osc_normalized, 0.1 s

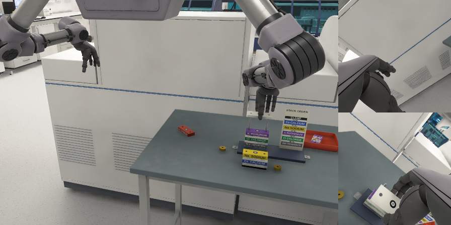R 272 -385 186, 0 0 -100, 100 5 0, 40, tips 15 19 124, 23 73 126, 5 73 126, -13 72 121, -32 67 110. L 397 395 289, 0 0 -100, -100 0 0, 96, tips 15 12 123, 26 -105 124, 5 -106 125, -16 -106 122, -40 -102 103. Base. Camera -837 -344 628, 89 26 -38, 27 -96 -1

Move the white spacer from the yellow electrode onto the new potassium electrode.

[0.069, -0.001, 0.009, 0.000, 0.000, 0.000, 0.49, 0.003, 0.050, -0.015, -0.003, -0.025, -0.006, 0.000, -0.014, -0.004, 0.000, 0.000, 0.000, 0.000, 0.000, 0.000, 0.000, 0.000, 0.000, 0.000, 0.000, 0.000, -1.00, 0.000, 0.000, 0.000, 0.000, 0.000, 0.000, 0.000, 0.000, 0.000, 0.000, 0.000, 0.000, 0.000, 0.000, 0.000, 0.000, 0.000, 0.000]
